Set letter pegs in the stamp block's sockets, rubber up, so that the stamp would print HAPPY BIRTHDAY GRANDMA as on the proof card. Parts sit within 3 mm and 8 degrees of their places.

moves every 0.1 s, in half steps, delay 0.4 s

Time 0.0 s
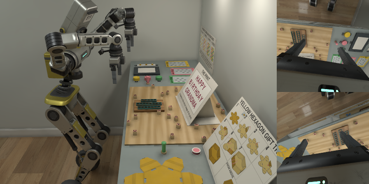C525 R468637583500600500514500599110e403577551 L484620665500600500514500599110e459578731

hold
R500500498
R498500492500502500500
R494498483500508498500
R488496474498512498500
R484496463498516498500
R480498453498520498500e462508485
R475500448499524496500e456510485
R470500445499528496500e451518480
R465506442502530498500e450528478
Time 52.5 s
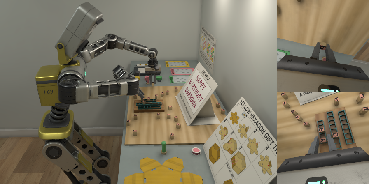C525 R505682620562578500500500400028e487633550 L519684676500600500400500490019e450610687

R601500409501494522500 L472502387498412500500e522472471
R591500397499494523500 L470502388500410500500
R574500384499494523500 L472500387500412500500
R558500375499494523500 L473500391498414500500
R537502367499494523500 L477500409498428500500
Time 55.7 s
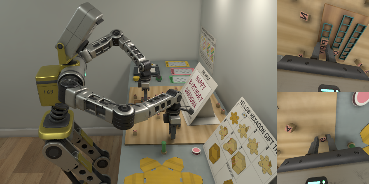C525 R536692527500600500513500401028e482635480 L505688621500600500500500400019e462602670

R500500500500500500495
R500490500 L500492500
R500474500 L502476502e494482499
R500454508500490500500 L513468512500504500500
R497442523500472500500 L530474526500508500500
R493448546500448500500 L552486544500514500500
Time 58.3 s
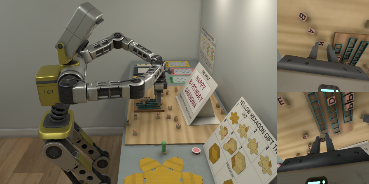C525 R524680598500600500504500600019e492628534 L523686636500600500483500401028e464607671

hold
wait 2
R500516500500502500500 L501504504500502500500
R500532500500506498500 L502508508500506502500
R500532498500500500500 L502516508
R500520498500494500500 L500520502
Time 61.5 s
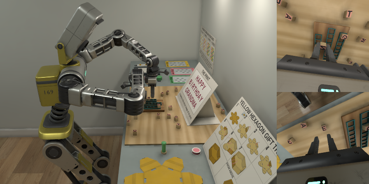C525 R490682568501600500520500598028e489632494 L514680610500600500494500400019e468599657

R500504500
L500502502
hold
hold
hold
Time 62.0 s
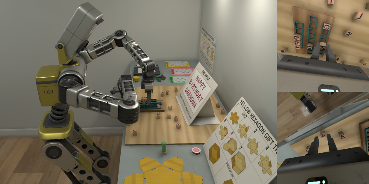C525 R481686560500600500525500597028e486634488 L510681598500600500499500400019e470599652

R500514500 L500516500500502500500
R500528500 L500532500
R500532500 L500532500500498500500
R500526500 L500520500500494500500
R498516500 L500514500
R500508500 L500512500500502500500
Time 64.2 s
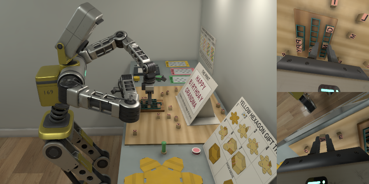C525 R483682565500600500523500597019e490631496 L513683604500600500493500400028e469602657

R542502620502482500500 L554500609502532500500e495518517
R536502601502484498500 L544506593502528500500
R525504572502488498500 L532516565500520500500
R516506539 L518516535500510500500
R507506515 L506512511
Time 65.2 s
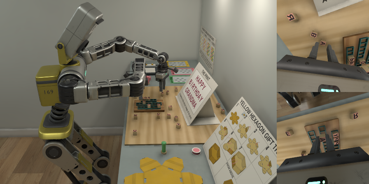C525 R498681610500600500501500600019e491629538 L533686646500600500455499411028e467612668

hold
R500518500500502500500 L500514498
R502532500500504500500 L500526498
R502530500500500500500 L500532500
R500520500500494500500 L500526500
R500516500500496500500 L500518498
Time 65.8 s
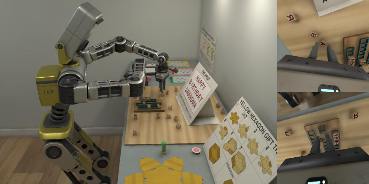C525 R498682610500600500501500600019e491630538 L533687646500600500455500411028e467613668

R500512500500502500500
R500506500 L500502500
hold
R500500500
hold
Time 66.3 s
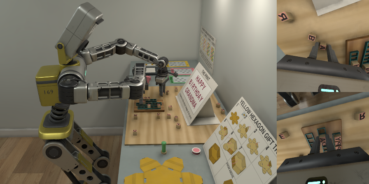C525 R498688610500600500501500600019e491633538 L533692646500600500455500411028e468616667

R500500500500500500510 L500500500500500500488
R500500500500500500509
hold
L500500500500500500495
R500498500
R500484498500502500500
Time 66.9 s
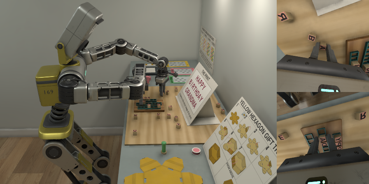C525 R498689610500600500501500600028e491633538 L533692646500600500455500411019e468616667

R505470495500506500500 L500496500
R520470477500524500500 L500482500
R536480456500548500500 L500464498500504500500
R555488431500574500500 L496448493500518500500
R568496414500594500500 L491442488500534500500
R574500407500602500500 L486458482500558500500
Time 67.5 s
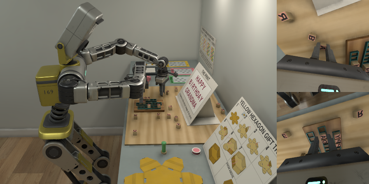C525 R500684608500600500509500600028e492630536 L533691646500600500455500411019e468615667

R576502404500604500500 L481482475500580500500
R576500406500604500500 L480498472500590500500
R576500406500602500500 L480500472500592500500
R576500406500602500500 L478500472500592502500e496496503
R576500406500604500500 L477500470500592502500e498494500
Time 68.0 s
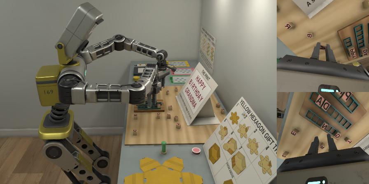C525 R518683585500600500581500559028e494630518 L530680642500600500422500438019e465610669

R574500407500602500500 L479500470500592500500
R570502414498594500500 L479502470500592500500
R551510434498572498500 L478502472500592500500
R532516458500546498500 L478500472500592500500
R516516480500522498500 L478500472500592502500
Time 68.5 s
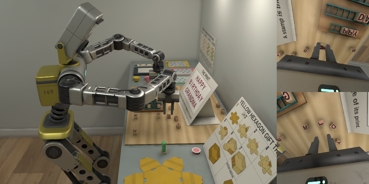C525 R539682560500600501594501467028e492630505 L525680634500600500402500519019e464609671

R505510495 L477500470500592502500e500498498
L480500472500592500500e502500498
L480498474500586500500e502500498
R500500500500500500500 L485502479500564500500
L491504486500542500500
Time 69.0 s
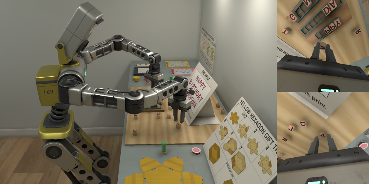C525 R547686549500600500575500433028e492631503 L518680626500600500451500587019e464611671

L495506495500520500500
L498506498500506500500
hold
hold
hold
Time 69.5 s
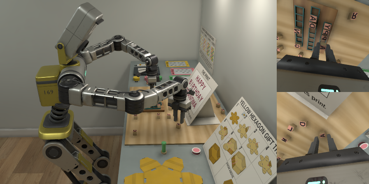C525 R547686549500600500575500433028e492631503 L515681621500600500501500600019e465611671

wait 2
R500514502500498500500 L500518500500496500500
R500528502500496500500 L498532502500494500500
R500532500 L498532502500500500500
R500526500 L500520500500506500500
R500516500 L500514500
R500508500 L500512500500498500500
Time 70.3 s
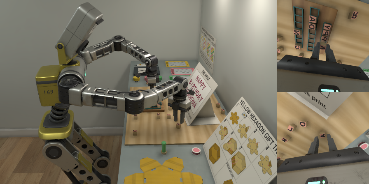C525 R547688550500600500575500434028e492633503 L515684621500600500499500600019e465613671

hold
L500502500
hold
hold
R500500500500500500488 L500500500500500500510
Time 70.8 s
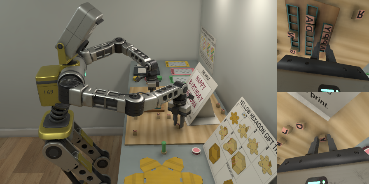C525 R547693550500600500576500435028e491634504 L515688621500600500500500600019e465615671

L500500500500500500509
hold
R500500500500500500495
L500492500
L500476500
L498468500500486500500
L493474506500464500500
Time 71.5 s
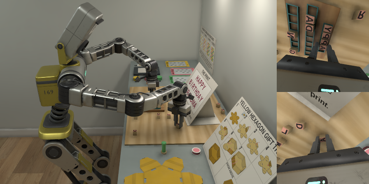C525 R547693550500600500576500435019e491634503 L515689621500600500500500600028e465615671

L489486508500440500500
L484494512500418500500e490486510
R500490500 L482500512500404500500e486482513
R500474500 L482500514500400500500e486484513
R492454512500506500500 L481500514500398500500e486488513
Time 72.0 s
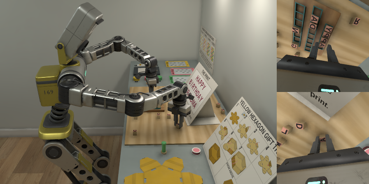C525 R547693550500600500576500435019e491634503 L514683622500600500475500597028e464612672

R478442533500516500500 L480500512498398500500e486490513
R458448564500532500500 L482500514498398500500e484488513
R440470592500548502500 L482500514500400500500
R426490614500556502500 L480500512500400500500
R421498621500560500500 L481500514500398500500
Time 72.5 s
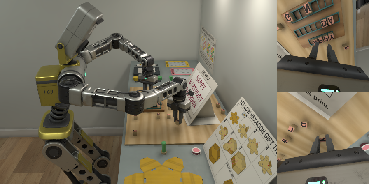C525 R545684553500600500572500431019e492631504 L508682626500600500408500538028e460608676

R421502619500562500500 L482500514500398500500
R424502616500562500500 L482500514500400500500e486484509
R435502598500552500500 L482500514500400500500
R453502569500536500500 L480500512500398500500
R475504538500522502500 L482500512500398500500
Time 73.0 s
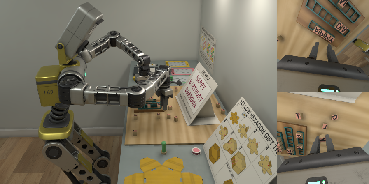C525 R526680582500600500529500404019e494630518 L503682629500600500415500448028e456606679

R491506514 L482500512500400500500
R498506502 L482500512500400500500
L482500514500398500500
L481500514500398500500e483502516
L481500514500398500500e484502513
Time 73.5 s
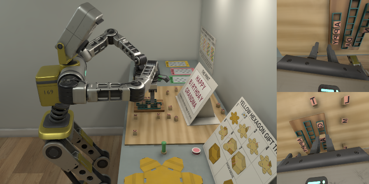C525 R515681598500600500500500400019e493631530 L498683633500600500492500400028e452603682

L480500512500400502500e483510518
L482500512500400500500e483514518
L482500512500400500500e481506516
L482500514500402500500e482498512
L484506512500418500500e486498509
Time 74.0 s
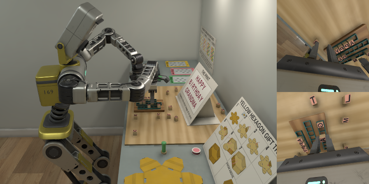C525 R515681598500600500500500400019e493631530 L493682637500600500576500435028e447603686

L489514508500442500500e493500506
L495518503500466500500
L498512500500486500500
L498506500
L500502500
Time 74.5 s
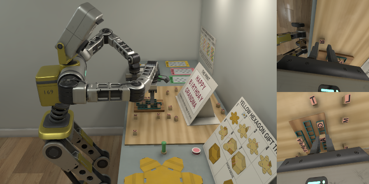C525 R515681598500600500500500400019e493631530 L489684640500600500600500508028e443604689

hold
hold
hold
hold
R500516500 L500514500e503516504
R500532500500498500500 L500528500500502500500e505530505
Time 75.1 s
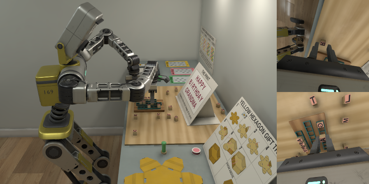C525 R515681598500600500500500400019e493631530 L489686640500600500599500515028e444604689

R500532500500502500500 L500532502
R500520500502508500500 L500526502
R500514500502504498500 L500516500
R500512500500498500500
R500508500 L500502500
hold
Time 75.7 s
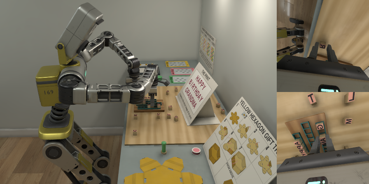C525 R515687598500600500498500400019e493634530 L489691640500600500599500514028e445609690

hold
R500500500500500500510 L500500500500500500488
R500500500500500500509
hold
L500500500500500500495
R500498500 L500496500
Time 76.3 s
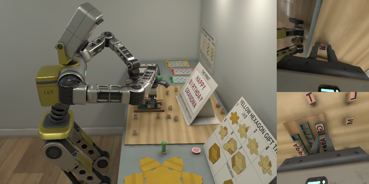C525 R515689598500600500499500400019e492635530 L489693640500600500599500514028e445609690

R502484498 L500482500
R505470495500496500500 L500464500500504500500
R524470477500488500500 L503448495500518500500
R548478455500480500500 L508442490500538502500
R575488429500470500500 L515460485500564502500
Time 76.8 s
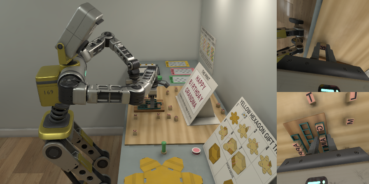C525 R515688598500600500499500400028e493635530 L489692640500600500599500514019e445609690

R592498413500462500500 L519482482500586500500
R597502408500458500500 L520496479500598500500e521500485
R592502411500460500500 L520500479500602500500e525500482
R570510432500470498500 L520502477500602500500e525504482
R544518456500480498500 L520502479500602500500e523506483
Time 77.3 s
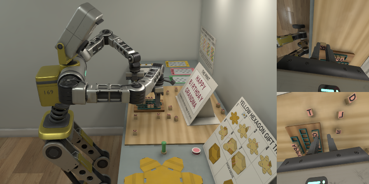C525 R527682587500600500517500401028e494631522 L491680637500600500597500477019e445606689

R521516481 L520500479500602500500e521506483
R507508494500496500500 L520500477500602500500e521506483
R500504502 L522498477500602500500e521506483
L522500479500602500500e521508483
L520500479498602500500e519508484
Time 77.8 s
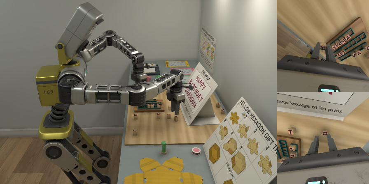C525 R546685568500600500543500410028e494631519 L497680632500600500538501408019e452607684

L520502477500604500500
L520500477500604498500
L520500479500602500500
L522500479500602500500
L522500477500602500500
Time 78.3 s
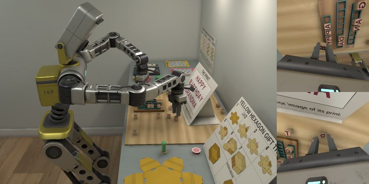C525 R546686568500600500544500410028e494631519 L502680626500600500447500415019e458609679

L520500477500602500500e518504478
L520500479500602500500e516500478
L520500479500602500500
L520500477500602500500
L520500479500604500500
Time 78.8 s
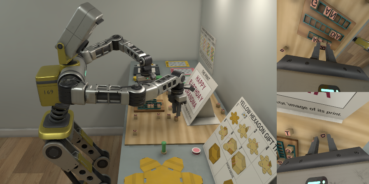C525 R546686568500600500544500410028e494631519 L508680620500600500400500495019e463612673

L520500479500604500500
L520500479500600500500
L520500479500592500500
L515502485500572500500
L508502490500548498500
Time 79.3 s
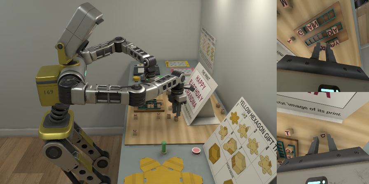C525 R546686568500600500544500410028e494631519 L513680614500600500439500579019e467614667

L503504495500524498500
L502506498
hold
hold
hold
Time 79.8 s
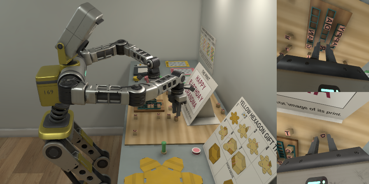C525 R546686568500600500544500410028e494631519 L517680610500600500500500600019e470617664

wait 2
R500514500 L498518500500498502500
R500528500500502498500 L498532500500496502500e502508498
R500532500 L498532500500500500500
R500526500 L500518502500506498500
R500516500 L500514500500504500500
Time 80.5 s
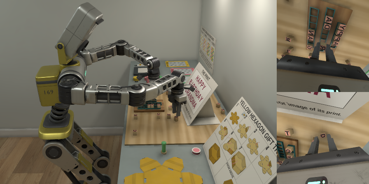C525 R546687568500600500544500410028e494631519 L517682610500600500501500600019e470617663

R500508500 L500512500500498500500
L500508500
hold
hold
hold
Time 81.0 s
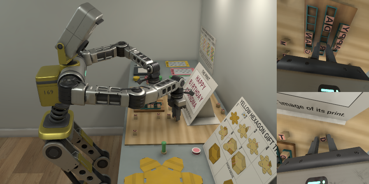C525 R546692569500600500543500410028e493634519 L517688610500600500501500600019e470619663

R500500500500500500488 L500500500500500500510
L500500500500500500509
hold
R500500500500500500495
L500492500
L500476502
R500490500 L504466511500488500500
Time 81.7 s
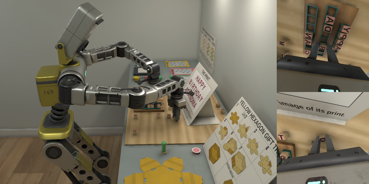C525 R546693568501600500543500410019e493634519 L517689610500600500501500600028e470620663

R500474500 L509468525500468500500
R489456508500504500500 L515474542500444500500
R472442520500508502500 L521482559500424500500
R447446538500516502500 L525484568500412500500
R422470557500524500500 L525484570500408500500
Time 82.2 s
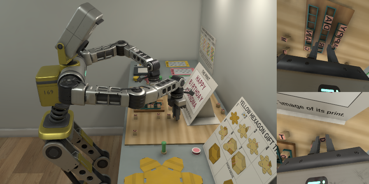C525 R546690568501600500543500410019e493633519 L518683613500600500490500599028e469617665

R406492569498530500500 L525486570500408500500e486488519
R399500574498532502500 L523486573500408500500e487488517
R399502574500532502500 L525484570500410500500e490492512
R403500572500532500500 L525484568500412500500e492494510
R419500560500526500500 L520488557500426500500
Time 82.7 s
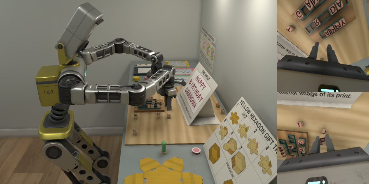C525 R530680580501600500527500404019e494630518 L524678630500600500422500562028e465615671

R442504543500518502500 L513492540500448500500
R466506523500512502500 L509496523502470500500
R488506509 L504498509502488500500
L500500500
R502502500
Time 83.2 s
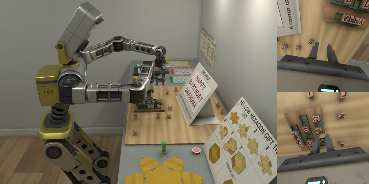C525 R507680597500600500503500400019e493631527 L530675646500600499400500495028e463613673

hold
hold
R500500500
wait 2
R500518500
R500532500
R500530500502502500500
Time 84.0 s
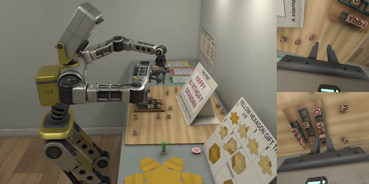C525 R505681598500600500500500400019e493632528 L530674647500600500401500490028e463613673

R500520500502506500500
R500516500
R500512500500498500500
R500506500
R500502500
